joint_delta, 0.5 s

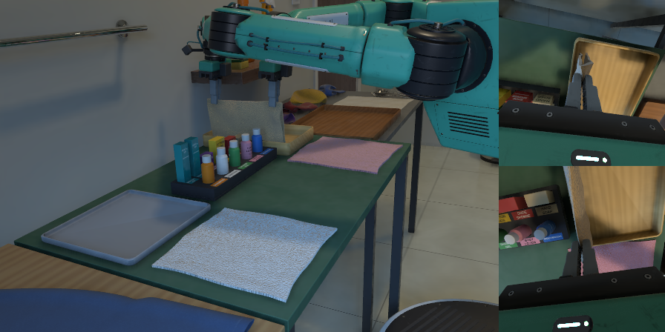R joints 100 -9 -94 67 -83 85 -129, 592 194 903, 8 4 -100, 42 -91 0, 4. L joints 101 29 -102 60 97 -86 55, 775 271 900, 8 4 -100, 42 -91 0, 4. Torso joints 493. Base. Camera -416 1019 1173, 77 -55 -33, -60 -80 -6

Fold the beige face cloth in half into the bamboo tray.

R469503489465518522459501 L466472507437551513463500 B500500500
